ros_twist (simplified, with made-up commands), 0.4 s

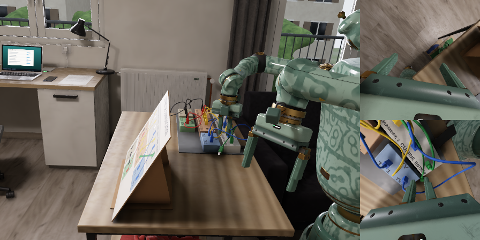R 480 -226 91, 4 8 -100, -91 42 0, 22. L 503 344 237, 20 15 -97, 57 -82 -1, 110. Base. Camera 747 932 582, -7 -93 -36, -100 5 6

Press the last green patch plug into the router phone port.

right_twist: {linear: {x: 0.036, y: 0.086, z: -0.084}, angular: {x: -0.03, y: 0.02, z: 0.00}}
right_gripper: {position: 0.022}
left_twist: {linear: {x: 0.000, y: 0.000, z: 0.000}, angular: {x: 0.00, y: 0.00, z: 0.00}}
left_gripper: {position: 0.110}
cmd_vel: {linear: {x: 0.000, y: 0.000}, angular: {z: 0.000}}
